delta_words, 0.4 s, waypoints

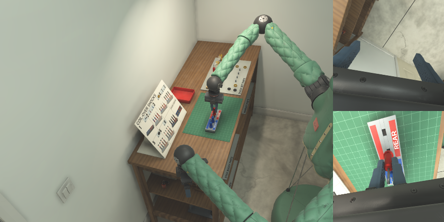R 149 1300 1395, 0 100 0, 94 0 -35, 15. L -46 1165 763, 0 100 0, -3 0 -100, 110. Base. Camera 1395, -8 67 73, 99 12 0

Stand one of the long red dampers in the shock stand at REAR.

R right 2 down 8 tipaway 0 close 15 L near 1 tipaway 0 B500499500
